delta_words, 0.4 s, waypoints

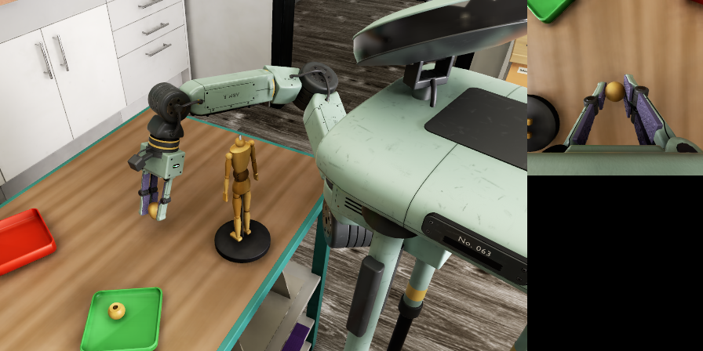R -234 681 739, -19 94 -28, -82 0 57, 28. Base. Camera 741, 1 62 78, 100 -1 0

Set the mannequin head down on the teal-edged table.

R left 8 down 11 near 4 cw 2 close 9 B500500500
